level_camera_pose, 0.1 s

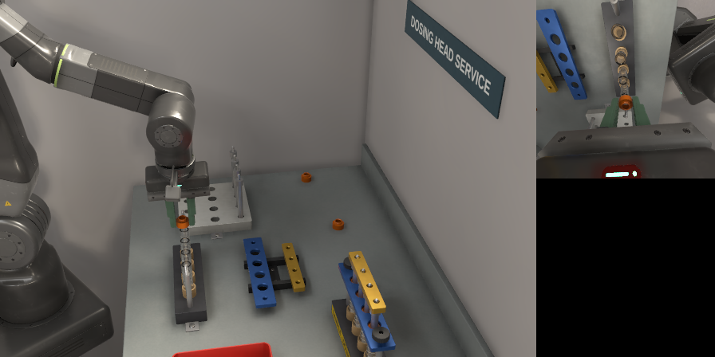R -176 687 1005, -3 98 18, -99 0 -15, 24. Camera 809, -1 51 86, 100 2 0
R456672501497598518401500485024

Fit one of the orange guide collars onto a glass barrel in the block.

R456673501498598518401500485000
